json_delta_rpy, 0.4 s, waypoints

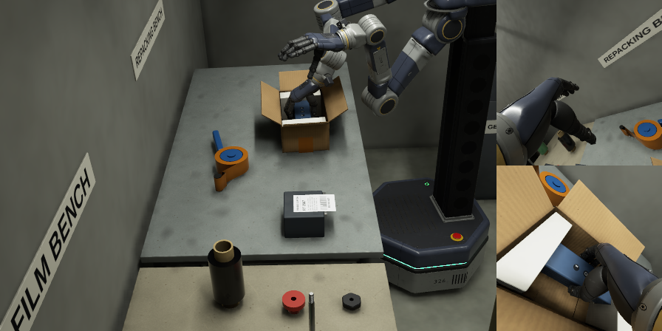R 518 137 64, -3 0 -100, 100 -8 -3, 50, tips 15 15 124, 21 80 125, 4 80 125, -13 80 121, -27 79 109. L 563 363 368, 68 15 -72, -70 -15 -69, 96, tips 15 12 123, 21 -106 124, 4 -106 125, -13 -107 122, -28 -104 102. Base. Camera 778 1959 1113, -3 -83 -56, -99 8 -8

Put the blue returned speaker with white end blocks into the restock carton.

{"right": {"position": {"x": 0.2, "y": 0.2, "z": -3.6}, "rotation": {"roll": 0.0, "pitch": -0.2, "yaw": 0.0}, "grip": 0.37, "thumb": {"thumb_x": 1.3, "thumb_y": 39.0, "thumb_z": -12.0}, "index": {"index_x": -0.8, "index_y": -21.8, "index_z": -4.3}, "middle": {"middle_x": 0.4, "middle_y": -10.1, "middle_z": -2.1}, "ring": {"ring_x": 0.2, "ring_y": -4.9, "ring_z": -0.7}, "little": {"little_x": -0.3, "little_y": -2.5, "little_z": 0.5}}, "left": {"position": {"x": -0.2, "y": -0.4, "z": 0.2}, "rotation": {"roll": 0.1, "pitch": 0.0, "yaw": 0.0}}, "base": {"forward": -0.1, "left": 0.1, "turn_left": 0.0}}
